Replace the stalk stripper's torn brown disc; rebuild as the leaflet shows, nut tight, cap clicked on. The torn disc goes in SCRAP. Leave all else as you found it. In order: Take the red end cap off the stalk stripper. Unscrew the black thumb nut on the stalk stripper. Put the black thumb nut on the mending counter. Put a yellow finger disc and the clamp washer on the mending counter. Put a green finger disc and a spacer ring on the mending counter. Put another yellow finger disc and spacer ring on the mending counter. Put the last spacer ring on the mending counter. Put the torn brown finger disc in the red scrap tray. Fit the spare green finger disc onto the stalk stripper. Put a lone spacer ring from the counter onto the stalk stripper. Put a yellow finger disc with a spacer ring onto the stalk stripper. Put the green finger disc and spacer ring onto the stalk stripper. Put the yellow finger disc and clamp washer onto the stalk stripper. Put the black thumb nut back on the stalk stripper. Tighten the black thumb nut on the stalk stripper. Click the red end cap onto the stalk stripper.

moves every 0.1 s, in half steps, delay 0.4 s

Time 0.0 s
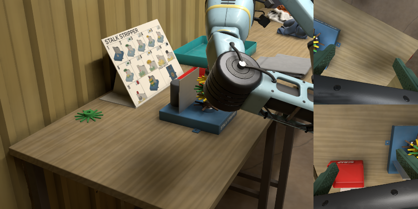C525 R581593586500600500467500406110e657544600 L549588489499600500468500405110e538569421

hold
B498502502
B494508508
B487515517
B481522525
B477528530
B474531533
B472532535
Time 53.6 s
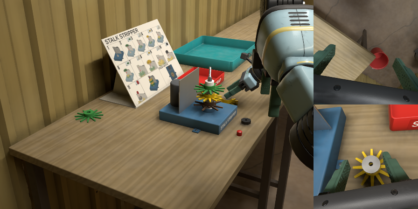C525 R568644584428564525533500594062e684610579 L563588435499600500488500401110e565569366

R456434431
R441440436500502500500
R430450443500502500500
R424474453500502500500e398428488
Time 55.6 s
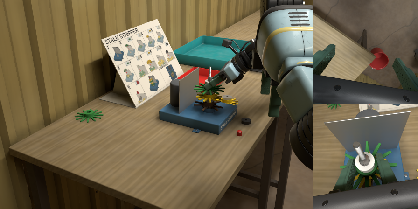C525 R543623549429564529538500592039e642581581 L563588435499600500488500401110e565569366

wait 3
R500488500
R500474500
R500450500
R498430500
R498422500e499484496
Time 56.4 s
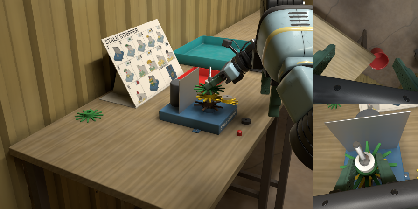C525 R543623549429564530539500592038e642581581 L563588435499600500488500401110e565569366

R500426500e499484496
R500446500
R500462500
R500482500
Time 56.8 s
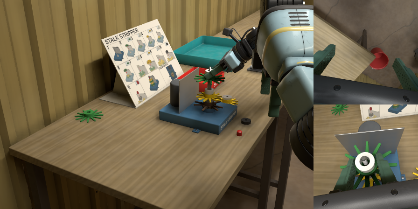C525 R543611549429564529538500592038e643578581 L563588435499600500488500401110e565569366

hold
hold
hold
R499488494500498500500
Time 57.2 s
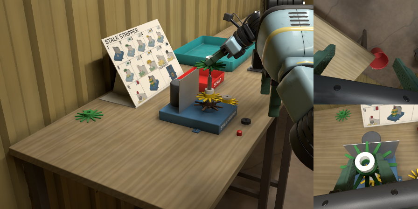C525 R543600549429564529538500592038e642575580 L563588435499600500488500401110e565569366

R498478482500496500500
R495480454500494500500
R492494426500492500500
R491520414500488500500
R491546416500486500500e454492483
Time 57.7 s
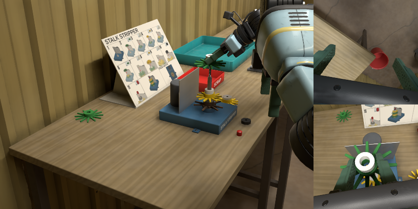C525 R543598548429564529538500593038e642574580 L563588435499600500488500401110e565569366

R491564424500484500500
R493572430500484500500
R494578435498482500500
R494580442498482500500e460522487
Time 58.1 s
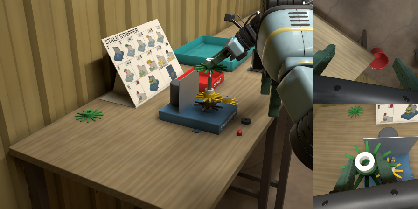C525 R541600532427564524531500595038e635568576 L563588435499600500488500401110e565569366

R495584446500484500500e456528488
R496588450500484500500e455532484
R497588453500484500500e460536487
R498588457500486500500
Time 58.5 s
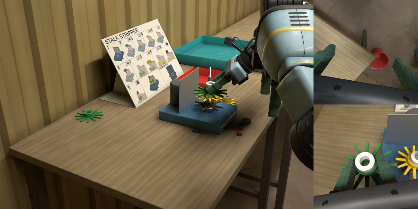C525 R540616518425564515519500598038e626569573 L563588435499600500488500401110e565569366

R497588464500488500500
R499588469500488500500
R499570480e477542491 Le500500500
R500550492500496500500
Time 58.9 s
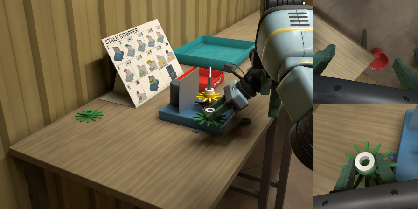C525 R539634507424564506508500600038e616576570 L563588435499600500488500401110e565569366

R501532498
R500520500
R500510500
hold
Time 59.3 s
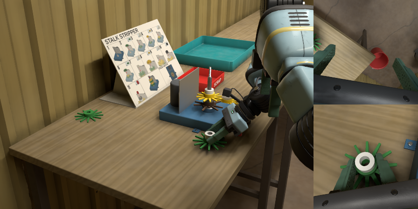C525 R538651501423564501501500600038e609585566 L563588435499600500488500401110e565569366

hold
R500504502
R500502502501500498514
R500502502501500498511
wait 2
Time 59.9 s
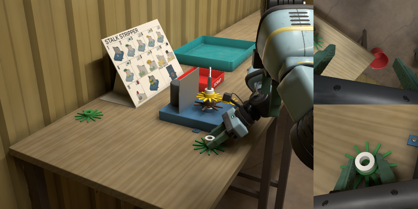C525 R538654501423564500500500600038e608587566 L563588435499600500488500401110e565569366

R500500500500502500513
R500488500
R500474502
R504456507
